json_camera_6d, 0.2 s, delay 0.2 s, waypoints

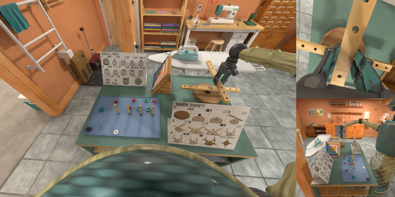R 525 -127 830, 0 65 76, -100 -7 6, 36. Base. Head 3 50. Camera 1565, 0 -64 -77
{"arm": {"position": [0.525, -0.127, 0.830], "rotation": [-0.090, 0.758, -0.646, -0.996, -0.070, 0.055], "gripper": 0.036}, "base": [0.000, 0.000, 0.000], "head": [0.057, 0.875]}

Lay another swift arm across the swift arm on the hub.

{"arm": {"position": [0.528, -0.085, 0.880], "rotation": [-0.088, 0.763, -0.640, -0.996, -0.067, 0.058], "gripper": 0.000}, "base": [0.000, 0.000, 0.000], "head": [0.067, 0.870]}
